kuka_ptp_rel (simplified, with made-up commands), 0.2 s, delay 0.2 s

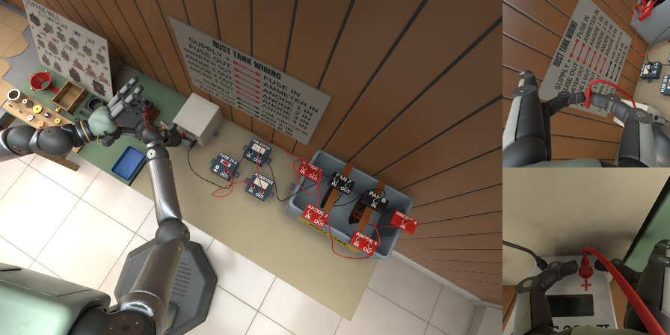R joints 34 -5 -39 55 2 -71 -41, 674 -14 791, 38 -9 -92, 22 98 -1, 22, tips 0 -21 129, 23 100 131, 0 19 130, -23 103 129. L joints 54 43 -61 123 -18 -30 100, 593 -40 1208, 65 -74 -18, -45 -18 -88, 5, tips 0 15 129, 23 -84 143, 0 -8 131, -23 -87 141. Torso joints 820. Base. Camera 313 -423 1969, 26 8 -96, 26 -96 -1

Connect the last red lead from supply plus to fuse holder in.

R: PTP_REL {A1 -0.79, A2 0.78, A3 -0.10, A4 4.61, A5 -0.06, A6 -3.51, A7 0.04}
R: GRIP(22.5)
L: GRIP(0.0)
